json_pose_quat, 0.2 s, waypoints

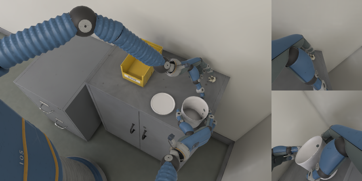R 889 83 79, 26 90 -34, 96 -28 0, 110, tips 29 3 198, 37 138 200, 7 139 199, -22 136 194. L 1022 223 91, 51 -58 -64, -66 -74 14, 108, tips 26 16 197, 26 -165 198, 11 -70 120, -18 -65 106. Camera 512 -282 1118, 11 48 -87, 96 -26 -3
{"right": {"position": [0.889, 0.083, 0.079], "rotation": [0.344, -0.656, -0.491, -0.458], "gripper": 0.110, "thumb": [0.029, 0.003, 0.198], "index": [0.037, 0.138, 0.200], "middle": [0.007, 0.139, 0.199], "ring": [-0.022, 0.136, 0.194]}, "left": {"position": [1.022, 0.223, 0.091], "rotation": [0.208, 0.855, -0.295, 0.371], "gripper": 0.108, "thumb": [0.026, 0.016, 0.197], "index": [0.026, -0.165, 0.198], "middle": [0.011, -0.070, 0.120], "ring": [-0.018, -0.065, 0.106]}}

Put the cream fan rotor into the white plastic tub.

{"right": {"position": [0.890, 0.083, 0.080], "rotation": [0.344, -0.652, -0.494, -0.461], "gripper": 0.096, "thumb": [0.028, 0.033, 0.198], "index": [0.037, 0.123, 0.199], "middle": [0.006, 0.132, 0.198], "ring": [-0.022, 0.133, 0.194]}, "left": {"position": [1.022, 0.223, 0.065], "rotation": [0.206, 0.855, -0.289, 0.377], "thumb": [0.027, 0.017, 0.197], "ring": [-0.018, -0.065, 0.107]}}
